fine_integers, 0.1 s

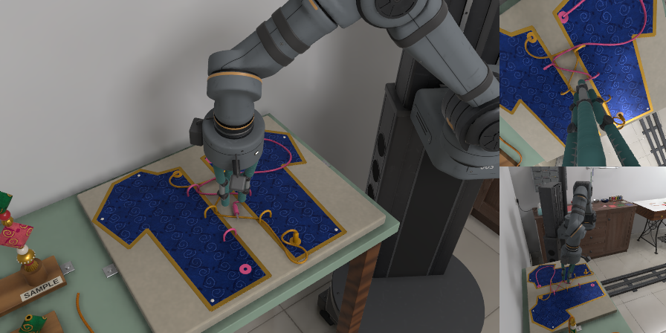R 141 -492 44, -18 -5 -98, -70 71 10, 22. Base. Camera 801 -478 715, -74 2 -67, 5 100 -2
14143,-49181,4437,11358,-27250,-390,2195,0,0,0

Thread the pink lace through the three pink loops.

13553,-48953,3337,10065,-27804,-641,2195,7,11,2
